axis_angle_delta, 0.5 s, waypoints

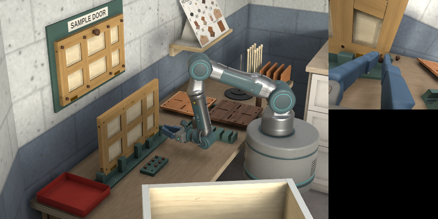R 572 111 84, 98 -18 -7, -18 -98 0, 12. Base. Camera -473 2214 1310, 40 -81 -43, -90 -45 0

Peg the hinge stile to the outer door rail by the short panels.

position: 2.0 -1.1 -1.1; rotation: -0.07 -1.00 0.00 4.0; gripper: 0.9
base: 0.0 0.0 0.0
